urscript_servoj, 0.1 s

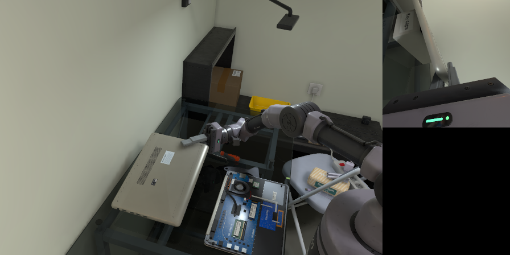R joints 45 88 48 55 109 -80, 636 -233 107, 71 71 1, 0 -1 100, 10. Torso joints 77. Camera 377 641 818, 22 -79 -57, -95 -30 6
servoj([0.7807, 1.5328, 0.8312, 0.9628, 1.9111, -1.3992])
rq_move(231)
set_torso([0.077])

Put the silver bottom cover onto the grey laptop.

servoj([0.7983, 1.4615, 0.9574, 0.9458, 1.9532, -1.4506])
rq_move(255)
